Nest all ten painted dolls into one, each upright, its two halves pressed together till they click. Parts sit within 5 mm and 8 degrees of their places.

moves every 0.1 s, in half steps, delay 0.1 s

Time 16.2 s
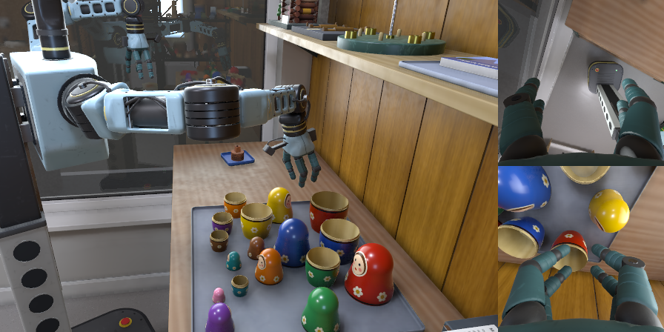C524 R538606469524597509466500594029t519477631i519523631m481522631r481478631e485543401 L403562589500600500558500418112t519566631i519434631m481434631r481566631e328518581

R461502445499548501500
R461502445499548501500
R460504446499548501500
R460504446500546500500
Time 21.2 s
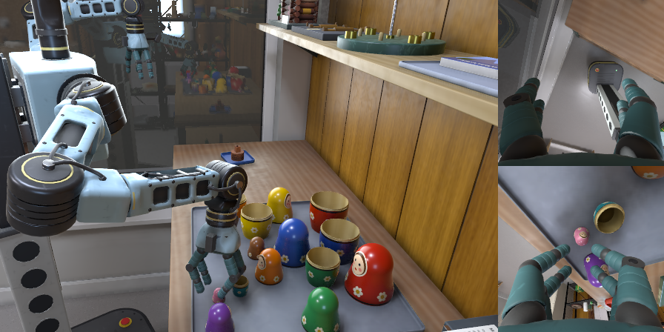C524 R485632395492597476595500468029t519477631i519523631m481522631r481478631e430563364 L403562589500600500558500418112t519566631i519434631m481434631r481566631e328518581

R500532500
R500528500
R499520499
hold
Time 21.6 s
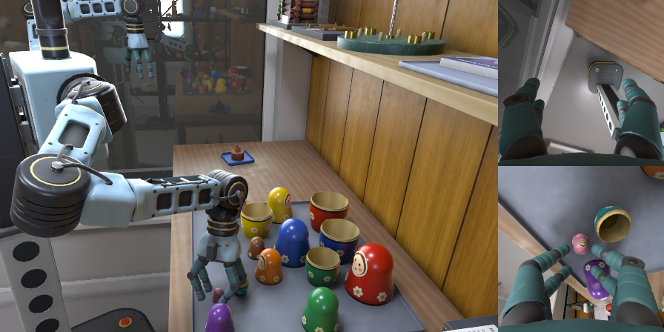C524 R486637395492597476595500468029t519477631i519523631m481522631r481478631e431563364 L403562589500600500558500418112t519566631i519434631m481434631r481566631e328518581

hold
hold
hold
Rt500505500i500495500m500495500r500505500
hold
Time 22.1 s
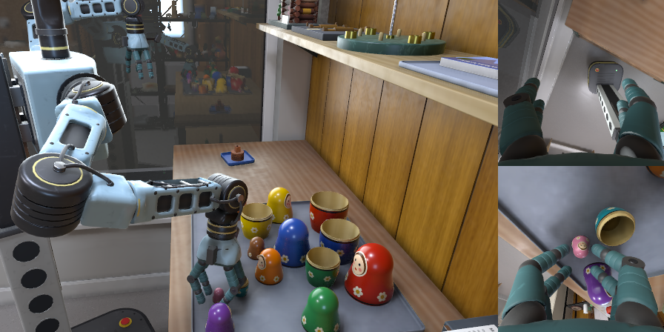C524 R486638395492597476595500468027t519478631i519522631m481522631r481478631e431563364 L403562589500600500558500418112t519566631i519434631m481434631r481566631e328518581

Rt500505500i500495500m500495500r500505500
Rt500505500i500495500m500495500r500505500
Rt500502499i500497499m500497499r500503499
Rt500504498i500493497m500494498r500506498
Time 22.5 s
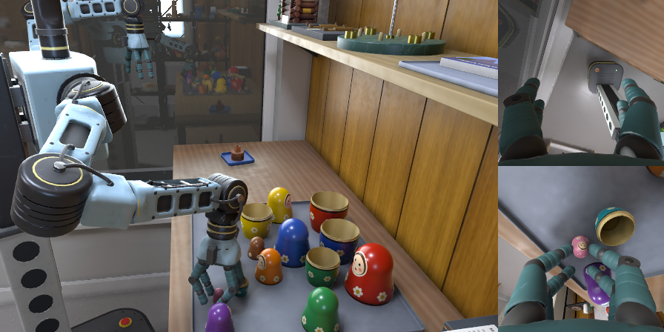C524 R486638395492597476595500468018t519483631i519518631m481516631r481484631e431563364 L403562589500600500558500418112t519566631i519434631m481434631r481566631e328518581

R497492500
R497474500t500505499i500493498m500496499r500504499
R502458504500496500500
R509446514500488500500
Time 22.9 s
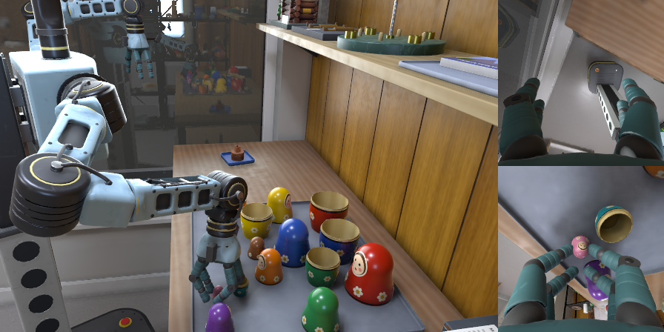C524 R486635395492597476595500468017t519484631i519517631m481511629r481489629e430563364 L403562589500600500558500418112t519566631i519434631m481434631r481566631e328518581

R516446526500478500500e516500501
R525454540500466500500e534500504
R533464550500458500500e548496507
R536470553500454500500e556494511
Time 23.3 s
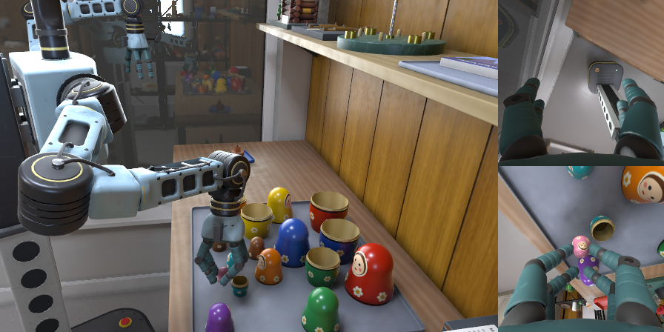C524 R490627401497597475599500486017t519484631i519517631m481511629r481489629e435562364 L403562589500600500558500418112t519566631i519434631m481434631r481566631e328518581

R536472555500452500500
R534474554500452500500
R534476554500452500500
R534478554500454500500
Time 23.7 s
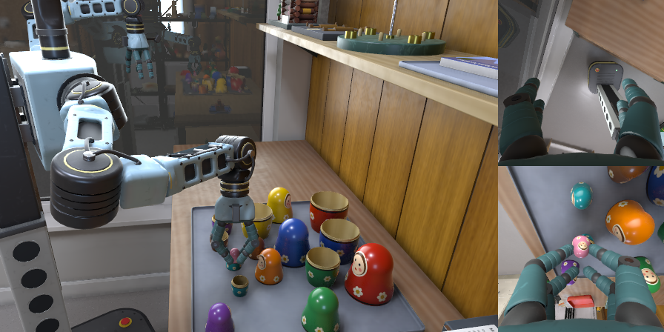C524 R496622409502597475599500511017t519484631i519517631m481511629r481489629e443561366 L403562589500600500558500418112t519566631i519434631m481434631r481566631e328518581

R534478554501454499500
R534480554501454499500
R536480553501452499500
R536480553500452500500
